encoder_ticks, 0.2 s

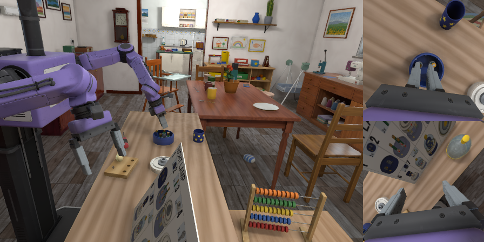R joints 124 92 69 124 44 109 37, 446 -413 1002, 31 -15 -94, -63 -77 -9, 94. L joints 109 36 57 104 56 77 71, 551 171 866, 32 14 -94, 38 -93 -1, 20. Torso joints 716. Base. Camera 643 -925 1328, 0 93 -37, 100 2 5
3454,3095,2829,3464,2544,3291,2465,94,3284,2454,2691,3226,2689,2925,2856,20,716,0,0,2048

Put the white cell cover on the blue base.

3454,3095,2829,3463,2544,3290,2465,94,3279,2392,2715,3179,2751,2928,2736,20,716,0,0,2048
